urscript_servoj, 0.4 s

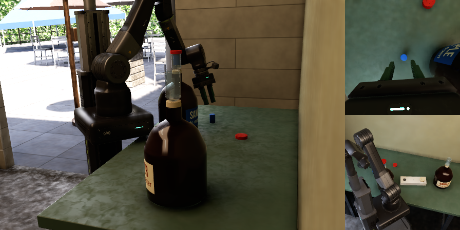R joints -101 42 111 -40 28 -67, 96 440 839, 29 13 -95, 40 -92 0, 45. Torso joints 446. Camera 1381 -406 1204, -86 44 -27, 46 89 -4
servoj([-1.7600, 0.7413, 1.9355, -0.7013, 0.4936, -1.1611])
rq_move(151)
set_torso([0.446])

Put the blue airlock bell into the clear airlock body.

servoj([-1.7529, 0.7414, 1.9402, -0.7083, 0.4877, -1.1604])
